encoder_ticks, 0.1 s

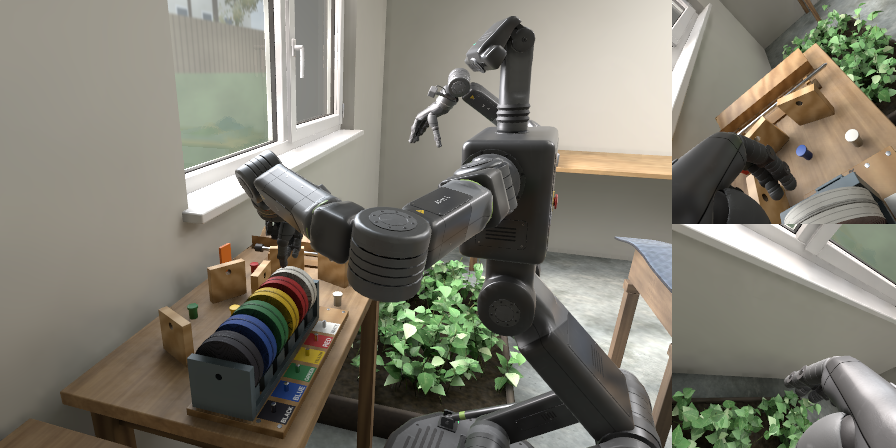R joints 116 98 -73 123 -99 99 -136, 329 -469 305, 0 0 -100, 91 -42 0, 96, tips 15 -12 123, 21 106 124, 4 106 125, -13 107 122, -28 104 102. L joints 75 82 -63 111 117 -70 -51, 389 315 167, 5 -1 -100, -25 97 -2, 33, tips 15 -23 124, 24 -71 125, 7 -71 125, -10 -42 57, -22 -41 51. Torso joints 255. Base. Camera -74 1033 534, 42 -85 -33, -90 -45 1
3366,3158,1218,3443,917,3176,502,96,15,-12,123,21,106,124,4,106,125,-13,107,122,-28,104,102,2897,2981,1328,3306,3383,1248,1466,33,15,-23,124,24,-71,125,7,-71,125,-10,-42,57,-22,-41,51,255,0,0,2048

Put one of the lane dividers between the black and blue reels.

3368,3157,1221,3441,918,3180,502,96,15,-12,123,21,106,124,4,106,125,-13,107,122,-28,104,102,2977,2988,1255,3337,3316,1313,1607,34,15,-23,124,24,-71,126,7,-71,125,-10,-40,62,-22,-40,55,253,0,0,2048
